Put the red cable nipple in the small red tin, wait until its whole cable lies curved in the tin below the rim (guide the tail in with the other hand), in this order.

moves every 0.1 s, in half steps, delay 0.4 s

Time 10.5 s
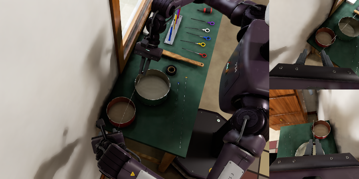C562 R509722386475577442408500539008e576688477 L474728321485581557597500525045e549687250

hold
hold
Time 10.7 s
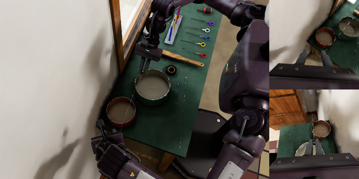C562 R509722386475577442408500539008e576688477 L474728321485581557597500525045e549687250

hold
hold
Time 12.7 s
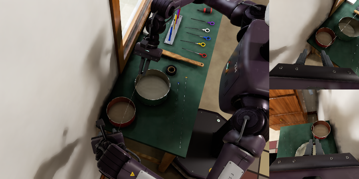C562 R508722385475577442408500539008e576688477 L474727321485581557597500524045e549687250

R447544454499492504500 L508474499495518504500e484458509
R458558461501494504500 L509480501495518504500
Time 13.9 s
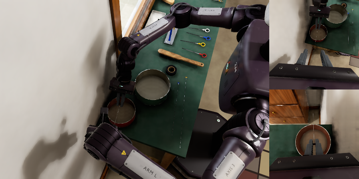C562 R483758363486583447403500526008e554693445 L476714320500587549598510483042e542665254

R503542503522500495500 L506530500495516504500e490486514
R503524503 L504520501495510504500
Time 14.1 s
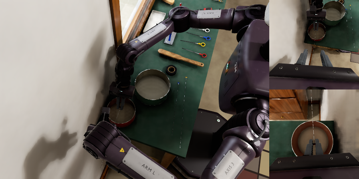C562 R482766363487587453403500526008e552693439 L476716320502588547596511476041e542664255

R505508503504500499500
R506502504
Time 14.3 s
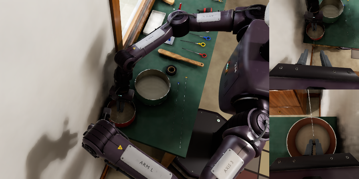C562 R482772362490592461403500525008e550693433 L476718320504589545594512469036e541662256

hold
L504500501
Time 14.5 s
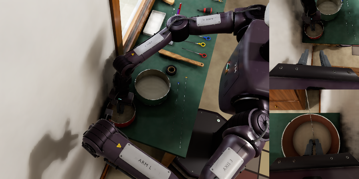C562 R482775363491594467403500525008e549693426 L476721320505590543593512464036e540661257

hold
hold
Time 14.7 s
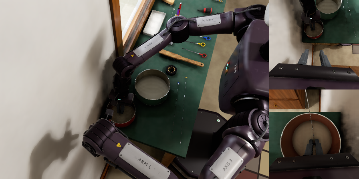C562 R482776363492595468403500525008e549693424 L476722320505590542592512462036e540660257

R505500503
hold
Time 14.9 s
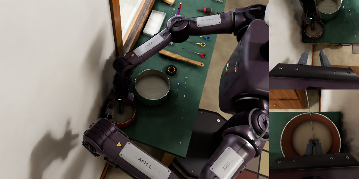C562 R483776363492595468403500525008e549693424 L476722320505590542592512462036e540660257

hold
hold
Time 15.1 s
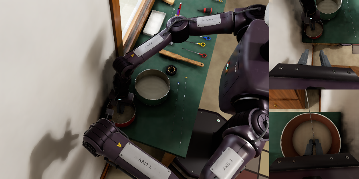C562 R483776363492595468403500525008e549693424 L476722320505590542592512463036e540660257

hold
hold
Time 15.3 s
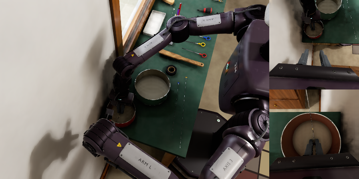C562 R483776363492595468403500525008e549693425 L476722320505590542592512463036e540660257

hold
hold
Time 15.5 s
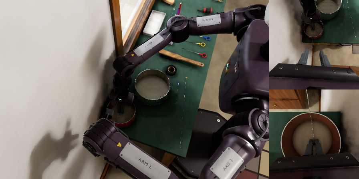C562 R483776363492595468403500525008e549693425 L476722320505590542592512463036e540660257

hold
hold
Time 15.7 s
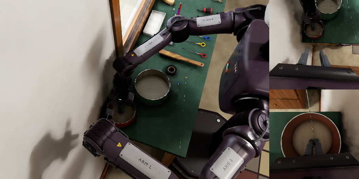C562 R483776363492595468403500525008e549693425 L476722320505590542592512463036e540660257

hold
hold
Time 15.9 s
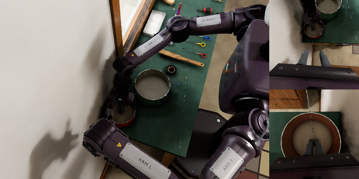C562 R483776363492595468403500525008e549693425 L476722320505590542592512463036e540660257

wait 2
L506518506494504513500e505496496
L510534512485508526497e515496487
L510534512484508530500e515502487
L504530507484508530500
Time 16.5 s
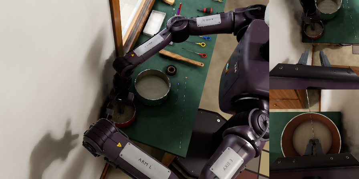C562 R483776363492595468403500525008e549693425 L476722320505590542592512463036e540660257

L501530504484510530500
L498528501483510531500
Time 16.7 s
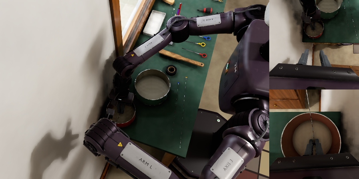C562 R483776363492595468403500525008e549693425 L476722320504591542592513462036e541660256

L495524497483508531500
L492518496484508530500
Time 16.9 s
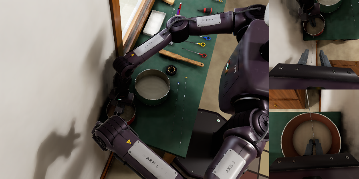C562 R483776363492595468403500525008e549693425 L477727322493594535587523457036e543661254

L485514492484510530487
L480512490486508528500
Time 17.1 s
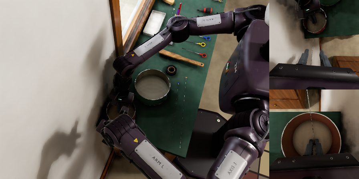C562 R483776363492595468403500525008e549693425 L477730322483594529583530452036e545662253

L485506492490504516500
hold
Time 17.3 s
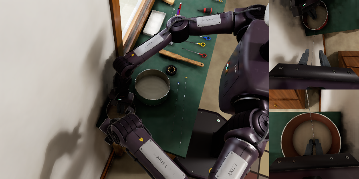C562 R483776363492595468403500525008e549693425 L476733321473593524577536447033e546663252

L503500501501500502500
L503500503501500502480
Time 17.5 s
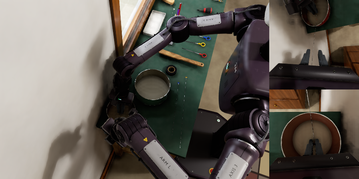C562 R483776363492595468403500525008e549693425 L474735321463591519571541442020e547664251

hold
hold
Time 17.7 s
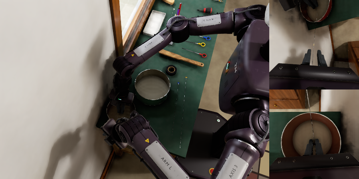C562 R483776363492595468403500525008e549693425 L473736320458589517567543439020e547664250

hold
R503500501501500502514
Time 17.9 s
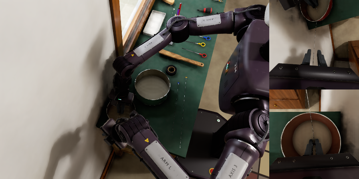C562 R483776363492595468403500525008e549693425 L472736319457589516567543439020e547664250

R503500501501500502510
hold
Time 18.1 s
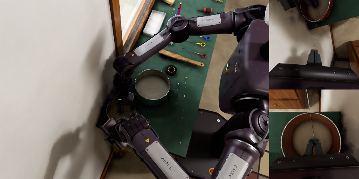C562 R483776363492595468403500525008e549693425 L472735320457589516566544439000e547664250

hold
hold
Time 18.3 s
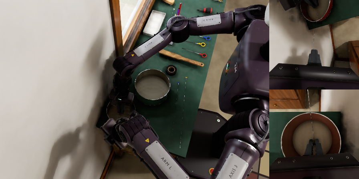C562 R483776363492595468403500525008e549693425 L472735320457589516566544439000e547664250

hold
hold
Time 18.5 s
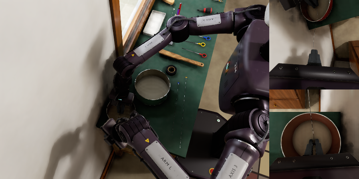C562 R483776363491595469403499525008e549693425 L472736320457589516566544439000e547664250

hold
hold
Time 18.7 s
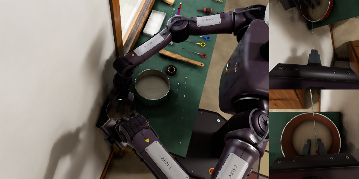C562 R483776363491595469403499525022e549693425 L472735320457589516566544439000e547664250

hold
L503500503
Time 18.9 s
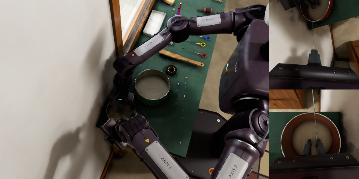C562 R483776363491595469403499525018e549693425 L472735320457589516566544439000e547664250

hold
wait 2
R505470503 L503502501
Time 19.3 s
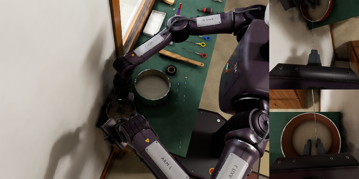C562 R483776363491595469403499525018e549693425 L472735320457589516566544439000e547664250

R506438506
R507422515
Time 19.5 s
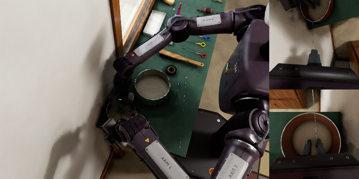C562 R483776363491595469403499525018e549693425 L472735320457589516566544439000e547664250

R511422522499502498500
R515422535496506501500
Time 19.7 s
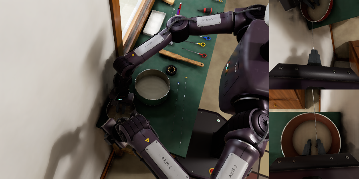C562 R483776363491595469403499525018e549693425 L472735320457589516566544439000e547664250

R522426548495512504503e516464577 L501502502500498500500
R532436561491520505500e531474597 L488504510503486497500
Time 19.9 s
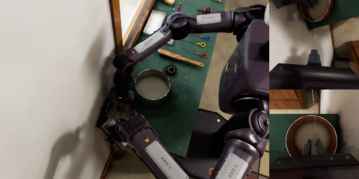C562 R483771363491595469403499525018e548690428 L472736320457589516566544439000e547664250

R540444567488524508506e547494607 L476510518506474494500
R543450575488528508500e558508603 L475518527508468493500
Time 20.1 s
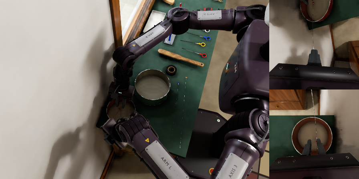C562 R484760366491595469403500526018e548686432 L472736320457589516566544439000e547664250

R545452574486530509500e567506596 L482520535507468496500
R549454568486532509500e572506586 L496522541503472495500
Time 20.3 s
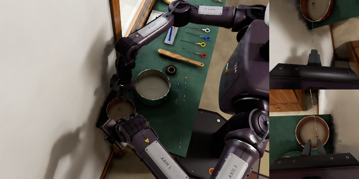C562 R486752371488594467405498531018e550683441 L472736320457589516567544440000e547664250

R551452561487532511503 L508522550496476495500
R552456559487530511500 L513522553492478496500
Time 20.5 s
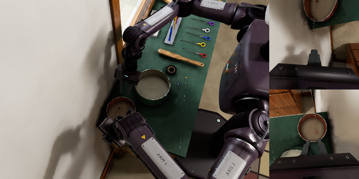C562 R490745378482592465408497540024e556682454 L469737321458589514573543448000e543663254

R554460556486530509500 L516522551492478494500
R556464549486532509500 L521518546494474494500
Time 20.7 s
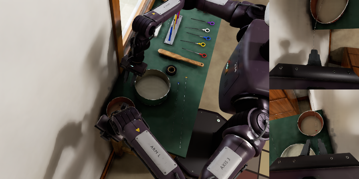C562 R494740387474589463414496550024e564683466 L467739325458590511580543458000e539662258

R558468544487532511503 L523516539496468493500e466490576
R559474540488530510500 L525512532496466493500e473482574
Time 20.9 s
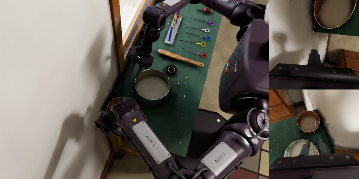C562 R500734393466586462421496561027e572684475 L467742331459591507585541466000e533661265

R555478535488528508500 L525510526498466492500e480480569
R535488518491518505500 L523510520500466494500e487480559
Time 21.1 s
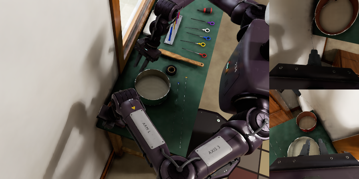C562 R504730398460583462427496568027e582684482 L468743335460592502587539470000e528661273

R512498505 L522512516501466496500e491484549
L518514511503466497500e494486540
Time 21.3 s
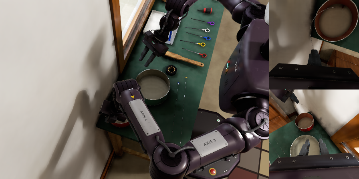C562 R512725405450578464439498579030e592683487 L471746341464593494592535482000e524660281

L515516508506466498500e497488530
L515514508508468499500e498498520
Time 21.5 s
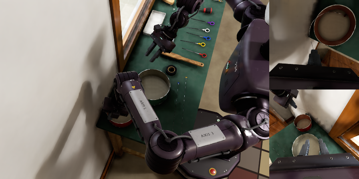C562 R518722409443575466448499585030e602682491 L474747344468594488595532494000e522658288

L516516505508468499500e496508514
L514518504508466499500e496504514
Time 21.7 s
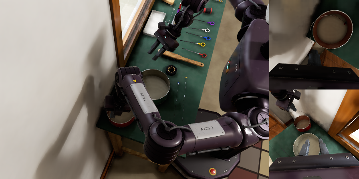C562 R520722410442574466450500587030e604682491 L476748346471594485595530507000e521656293

L512518505508466499500e499496515
L512518505508468499500
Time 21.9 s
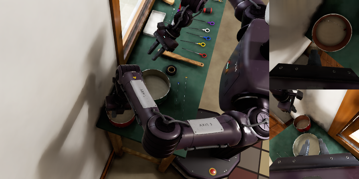C562 R519722410442574466450500587030e604682491 L477749347474595483593529520000e521655297

L510518505509468501500
L509518503511466501500
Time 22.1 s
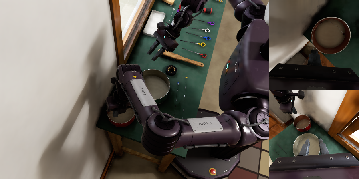C562 R520722410442574466450500587030e604682491 L479751348476596483590528533000e520656298

L509518501511466501500
L508520499511468503500
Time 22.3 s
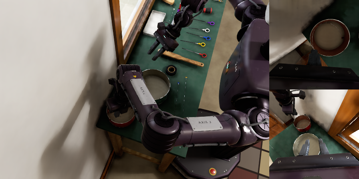C562 R519722410442574466450500587030e604682491 L480753349479596482585527546000e520655299

L506518500509470503500
L506512498506482500500
